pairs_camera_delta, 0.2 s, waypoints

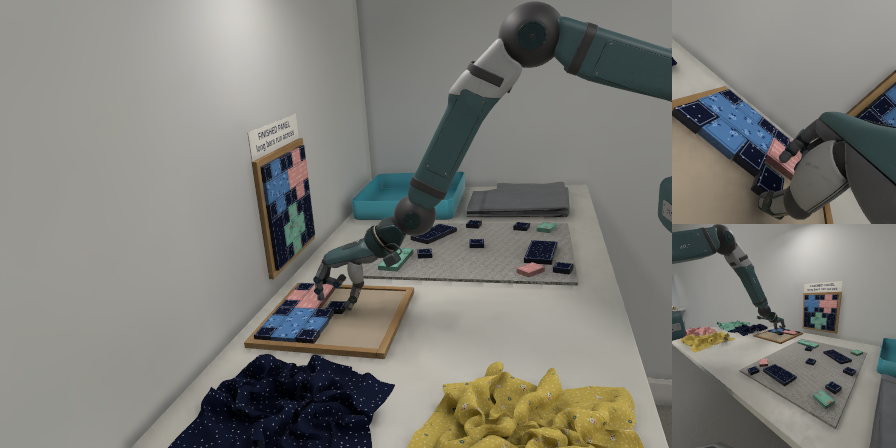R -2 148 1133, -18 92 34, -93 -27 26, 27, tips 15 18 125, 15 76 126, 6 43 74. Base. Camera 518, -10 -95 -30

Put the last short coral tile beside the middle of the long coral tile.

position x=-7 y=+0 z=+3 rotation rx=+0.0 ry=+0.1 rz=-0.1 grip=+1 thumb thumb_x=+0 thumb_y=+0 thumb_z=+0 index index_x=+0 index_y=+0 index_z=+0 middle middle_x=+0 middle_y=+0 middle_z=+0 | base forward=+0 left=+0 turn_left=+0.0
